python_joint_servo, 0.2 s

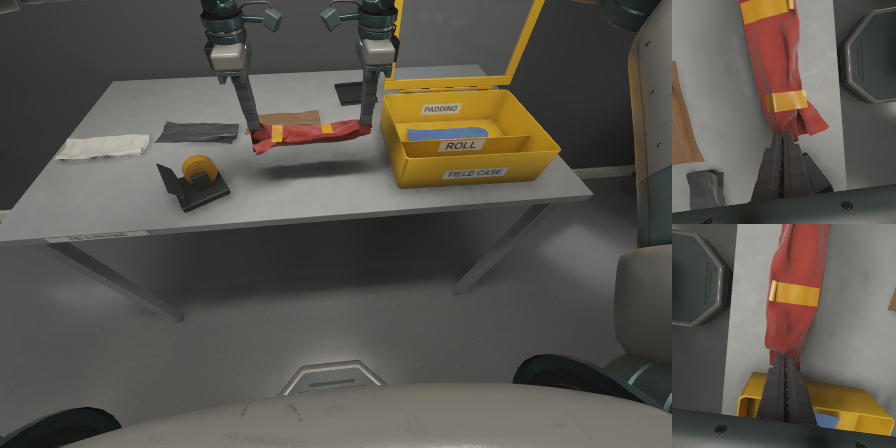R joints 113 24 -111 84 -68 82 -36, 672 -132 1034, 0 0 -100, 100 0 0, 2. L joints 113 23 -112 83 -67 81 -36, 676 127 1034, 0 0 -100, -100 0 0, 2. Torso joints 670. Base. Head -6 54. Camera 129 -7 1385, 58 -6 -82, -10 -100 0
right.servo_j([1.971, 0.422, -1.936, 1.465, -1.187, 1.424, -0.627])
right.gripper.move(0.002)
left.servo_j([1.976, 0.403, -1.953, 1.441, -1.170, 1.417, -0.632])
left.gripper.move(0.002)
torso.move(0.670)
base.move(0.000, 0.000, 0.000)
head.move(-0.099, 0.949)

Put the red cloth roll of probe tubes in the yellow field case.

right.gripper.move(0.000)
left.gripper.move(0.000)
base.move(0.000, -0.005, 0.000)
